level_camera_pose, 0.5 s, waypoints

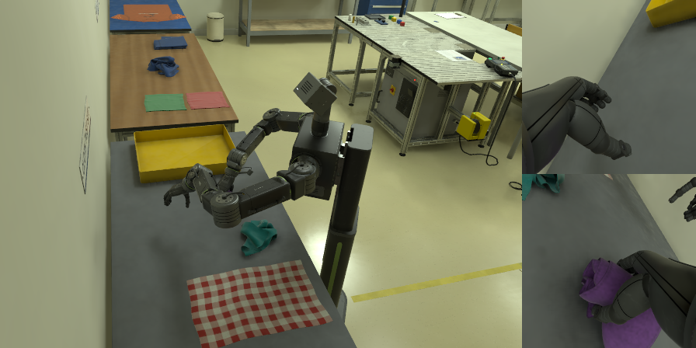R -82 1223 1583, 0 100 0, -55 1 -84, 38, tips 13 16 104, 18 65 105, 3 68 105, -10 67 102, -23 68 93. L -267 1107 1391, -4 100 0, 97 4 -24, 64, tips 12 -1 104, 18 -77 105, 3 -78 105, -10 -77 102, -23 -79 90. Base. Camera 1236, 4 56 83, 100 -6 0
R480806646500600500445501416038t500500500i500500500m500500500r500500500l500500500 L433777598496600500597504476064t500500500i500500500m500500500r500500500l500500500 B500500500

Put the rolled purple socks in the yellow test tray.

R480806646500600500445501416023t500505500i500495500m500496499r500496500l499498499 L433777598496600500597504475064 B500501500
